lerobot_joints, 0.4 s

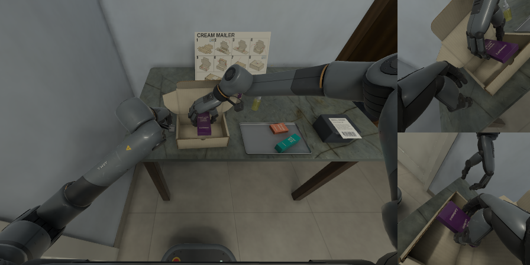R joints 92 48 -112 77 -26 40 93, 588 -20 854, 11 0 -99, -8 100 -1, 50, tips 16 13 123, 27 81 125, 6 80 125, -15 79 121. L joints 18 37 -33 128 16 -87 43, 529 129 869, 6 1 -100, -99 15 -6, 35, tips 17 -21 123, 26 -72 124, 6 -73 125, -15 -73 121. Torso joints 582. Base. Head 0 50. Camera 128 0 1333, 64 0 -77, 0 -100 0
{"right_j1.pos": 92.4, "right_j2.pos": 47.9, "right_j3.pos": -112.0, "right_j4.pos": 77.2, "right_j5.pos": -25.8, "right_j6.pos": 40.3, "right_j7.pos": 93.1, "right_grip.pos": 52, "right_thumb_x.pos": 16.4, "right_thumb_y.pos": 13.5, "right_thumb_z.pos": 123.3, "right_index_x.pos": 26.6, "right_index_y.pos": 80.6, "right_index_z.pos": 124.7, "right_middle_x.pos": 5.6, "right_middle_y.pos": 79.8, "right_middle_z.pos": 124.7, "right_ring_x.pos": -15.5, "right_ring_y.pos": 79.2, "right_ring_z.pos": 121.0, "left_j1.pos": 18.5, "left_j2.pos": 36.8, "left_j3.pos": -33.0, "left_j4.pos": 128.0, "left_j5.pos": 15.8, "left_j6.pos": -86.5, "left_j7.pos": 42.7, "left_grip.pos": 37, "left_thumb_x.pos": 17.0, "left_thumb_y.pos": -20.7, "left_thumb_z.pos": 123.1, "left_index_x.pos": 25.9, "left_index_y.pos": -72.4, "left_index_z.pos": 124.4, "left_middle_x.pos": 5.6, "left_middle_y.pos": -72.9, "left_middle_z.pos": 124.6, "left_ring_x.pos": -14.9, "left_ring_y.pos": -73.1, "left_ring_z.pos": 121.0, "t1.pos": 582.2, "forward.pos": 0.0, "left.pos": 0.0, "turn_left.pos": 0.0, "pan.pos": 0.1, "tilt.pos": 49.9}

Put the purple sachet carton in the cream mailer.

{"right_j1.pos": 92.9, "right_j2.pos": 43.6, "right_j3.pos": -111.8, "right_j4.pos": 74.8, "right_j5.pos": -25.4, "right_j6.pos": 39.2, "right_j7.pos": 95.0, "right_grip.pos": 37, "right_thumb_x.pos": 16.0, "right_thumb_y.pos": 27.6, "right_thumb_z.pos": 121.3, "right_index_x.pos": 26.7, "right_index_y.pos": 74.6, "right_index_z.pos": 124.5, "right_middle_x.pos": 5.6, "right_middle_y.pos": 73.5, "right_middle_z.pos": 123.6, "right_ring_x.pos": -15.5, "right_ring_y.pos": 76.5, "right_ring_z.pos": 120.5, "left_j1.pos": 18.5, "left_j2.pos": 36.8, "left_j3.pos": -33.0, "left_j4.pos": 128.0, "left_j5.pos": 15.8, "left_j6.pos": -86.5, "left_j7.pos": 42.7, "left_grip.pos": 37, "left_thumb_x.pos": 17.2, "left_thumb_y.pos": -20.7, "left_thumb_z.pos": 123.1, "left_index_x.pos": 26.0, "left_index_y.pos": -72.0, "left_index_z.pos": 124.5, "left_middle_x.pos": 5.6, "left_middle_y.pos": -72.3, "left_middle_z.pos": 124.4, "left_ring_x.pos": -15.4, "left_ring_y.pos": -72.9, "left_ring_z.pos": 120.9, "t1.pos": 582.2, "forward.pos": 0.0, "left.pos": 0.0, "turn_left.pos": 0.0, "pan.pos": 0.1, "tilt.pos": 49.8}
